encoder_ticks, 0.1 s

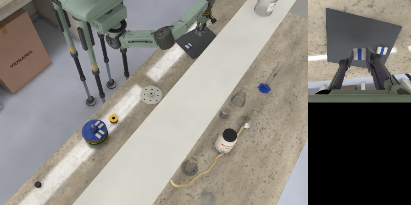R joints -6 116 -85 83 -65 98 94, 567 423 995, 0 0 -100, -4 -100 0, 35. Torso joints 599. Base. Camera 1168 -765 2219, -33 40 -86, 75 66 2
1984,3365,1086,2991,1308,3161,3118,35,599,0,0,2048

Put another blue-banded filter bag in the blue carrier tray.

2057,3373,1135,3055,1326,3179,3125,33,598,0,0,2048
